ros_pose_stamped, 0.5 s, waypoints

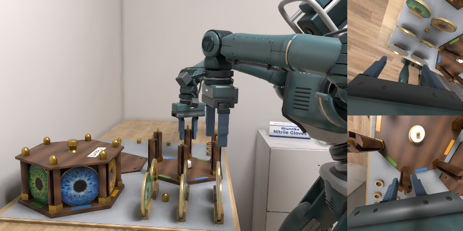R 455 -140 100, 0 0 -100, 90 44 0, 36. L 394 276 198, 0 0 -100, 18 -98 0, 94. Base. Camera 467 1045 373, 3 -99 -17, -100 -4 1
right_pose: {position: {x: 0.4546, y: -0.1401, z: 0.1000}, orientation: {x: 0.528, y: 0.850, z: -0.001, w: 0.001}}
right_gripper: {position: 0.0362}
left_pose: {position: {x: 0.3942, y: 0.2755, z: 0.1979}, orientation: {x: -0.996, y: -0.089, z: 0.000, w: 0.000}}
left_gripper: {position: 0.0941}
base: {forward: 0.0000, left: 0.0000, turn_left: 0.000}

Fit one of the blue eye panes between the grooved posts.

right_pose: {position: {x: 0.4512, y: -0.1491, z: 0.1684}, orientation: {x: 0.527, y: 0.850, z: 0.000, w: 0.002}}
left_pose: {position: {x: 0.4247, y: 0.2330, z: 0.1696}, orientation: {x: -0.920, y: -0.393, z: 0.002, w: 0.001}}
left_gripper: {position: 0.0316}
base: {forward: -0.0001, left: -0.0002, turn_left: 0.000}
